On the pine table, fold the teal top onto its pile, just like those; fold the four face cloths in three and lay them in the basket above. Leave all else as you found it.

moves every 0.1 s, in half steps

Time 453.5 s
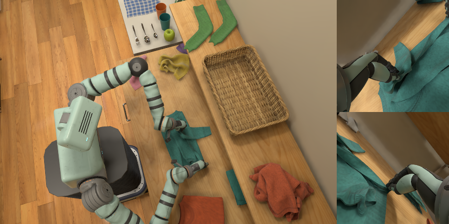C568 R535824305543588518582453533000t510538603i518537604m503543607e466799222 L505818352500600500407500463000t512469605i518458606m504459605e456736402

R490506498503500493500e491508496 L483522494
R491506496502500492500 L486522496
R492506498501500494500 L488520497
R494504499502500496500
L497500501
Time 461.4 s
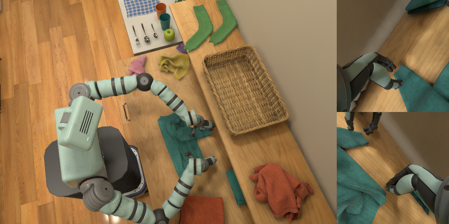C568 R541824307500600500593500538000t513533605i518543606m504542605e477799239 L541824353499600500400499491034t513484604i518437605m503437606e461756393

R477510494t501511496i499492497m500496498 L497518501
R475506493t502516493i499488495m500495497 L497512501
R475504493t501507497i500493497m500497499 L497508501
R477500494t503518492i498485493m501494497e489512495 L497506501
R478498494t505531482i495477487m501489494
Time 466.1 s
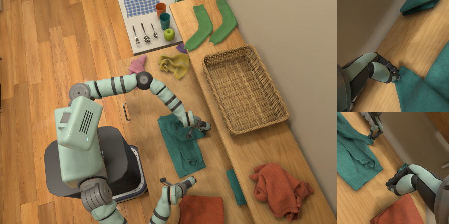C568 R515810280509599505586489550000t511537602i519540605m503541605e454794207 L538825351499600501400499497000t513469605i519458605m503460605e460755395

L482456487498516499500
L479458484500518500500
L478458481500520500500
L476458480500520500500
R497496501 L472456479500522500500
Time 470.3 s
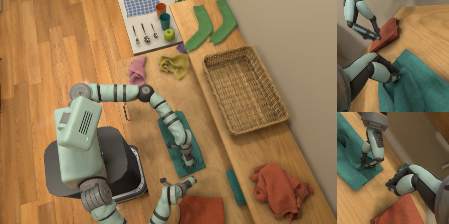C568 R515809280509599505586489550000t510537602i520540605m502542605e454794207 L513825307499600501462498593000t513469605i519457606m503461605e461768384

L499494497t500503498i499491500m500486500
L497496497t500514500i500482501m500477501
L497496497t500517500i500479499m500480501
L497494497m500488500
L497494497t500506500i500493499
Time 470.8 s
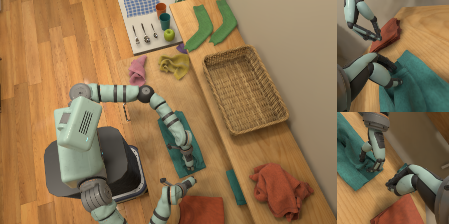C568 R515810280509599505586489550000t510537602i520540605m502542605e454794207 L514825306499600501462498593033t513483605i518438605m503438605e461768383

L499494497i500498500
L499494497
L499496497
L499496497
Ri500501501
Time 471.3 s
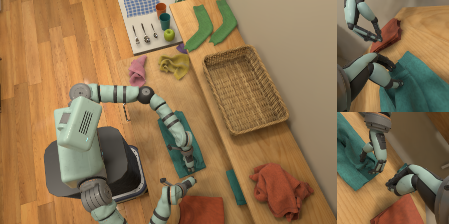C568 R515810280509599505586489550000t511537602i520540605m502542605e454794207 L514824305499600501462498593036t513485605i518436605m503436605e461768382

hold
Ri499500500
hold
L497492503t500502500i500498500m500498500
Rt499493501i501505501m500505500 L497472505t500504500i500496500m500496500e503480503
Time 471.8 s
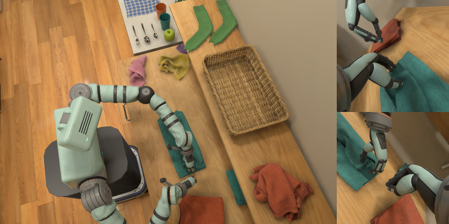C568 R515810280509599505586489550000t511537602i519541605m502542605e454794207 L514823305499600501462498593038t513486605i518435605m503435605e461767382

R497494503499498502500t499481502i501517502m500518502 L500452509i500497500
R494494504498496504500t499474501i501525501m500524500 L500448513
R494494504497494501500t501479501i500522500m501517500 L499452517
R493492506497490501500t501488500i499515498m501511499 L498462528
R489490510498488504500i498507498 L498470539
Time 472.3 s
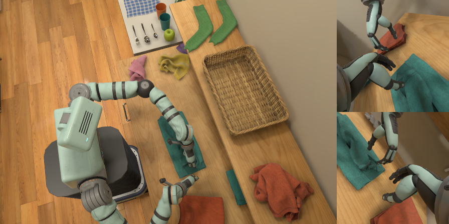C568 R514809281507600504583492556043t510511604i519567606m503566606e455792207 L515812310500600501462499593043t513489605i518433605m503432605e462760387

R484490517497484505500t501499500 L496476551
R480490524496478505500t501500500 L493478563
R478488529496474505500 L490478575
R474488532496470505500 L488480583
R472488538496470505500t501501501i500499500 L486484584500500500500e476492566
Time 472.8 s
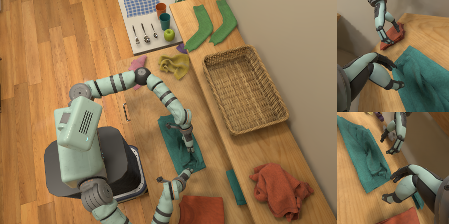C568 R508807288502600501568498574045t511510604i518568605m503568606e460789209 L513806329500600501462499593044t513489605i518433605m503432605e458758403

R473490540496470505500 L486488584e473494563
R474492543498468504500 L486494577e473500554
R472494547500468500500 L488496569
R470498550500470500500e525518538 L488496565
R470498555500470500500e528518544 L488498565500498500500
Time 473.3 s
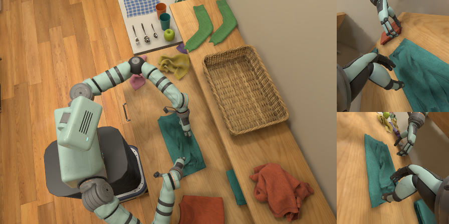C568 R501806301500600499543500590044t512511605i518567605m503568606e467790216 L510806349500600501462499593044t513489605i518433605m503432605e450757418

R472498562500468500500e532516550 L488500565
R470498565502468501500e532514554 L486502564499498502500
R468498569502468501500e532514559 L487500562
R468498569500470500500e532512565 L487500558502498501500
R469498572500470500500e530512569 L489502552
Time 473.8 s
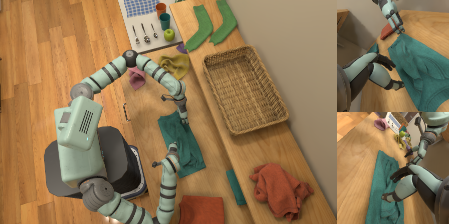C568 R493806320500600499515501599044t512511605i518567605m503568606e476793231 L508807366500600501460499592044t513489605i518433605m503432605e442758429

R469500572502470501500e527510572 L490502546500498500500
R470500570500472500500e522510572 L491502540
R473498569500474500500 L491502533500498500500
R475500568502476501500 L493502525
R477502564503478499500 L494502517
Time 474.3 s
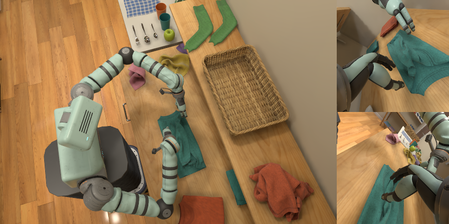C568 R486807339500600499489501599044t512511605i518567605m503568606e483795250 L506808376500600501459499591044t513489605i518433605m503432605e436758434

R477502560503478499500 L495504515
R478504558500480500500 L496504514
R480506559500482500500e497508565 L495504511
R480508557503484499500 L496504509
R480510553503486499500 L497504507
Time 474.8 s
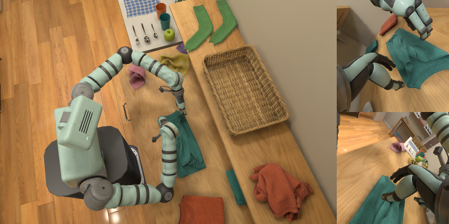C568 R481810356500600500471500596044t512511605i518567605m503568606e483796267 L505810379500600501459499591044t513489605i518433605m503432605e434760436

R482508549500486500500 L497506505
R483506547500486500500 L497506501
R485508542501488498500 L498504499
R491504524 L498500499
hold
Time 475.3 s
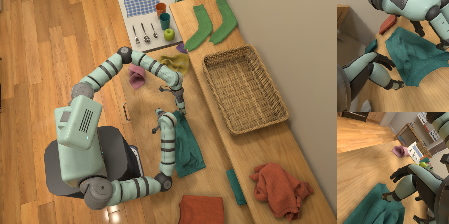C568 R478812367500600499462501593044t512511605i518567605m503568606e482795279 L505812380500600501459499591044t513489605i518433605m503432605e434761436

R497496497502500501500
hold
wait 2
R499496497 L499496497
R500496496 L500496496
hold
